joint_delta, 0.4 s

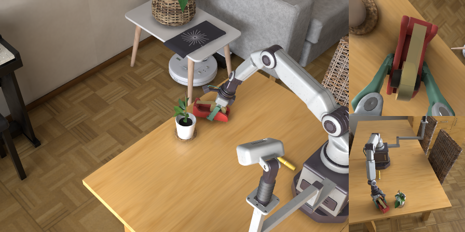R joints 6 72 78 44 19 103, 551 -13 23, 31 19 -93, 50 -86 -1, 57. Camera -280 1034 1375, 49 -49 -72, -70 -72 1

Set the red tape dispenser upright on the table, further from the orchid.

R544383576415518623486
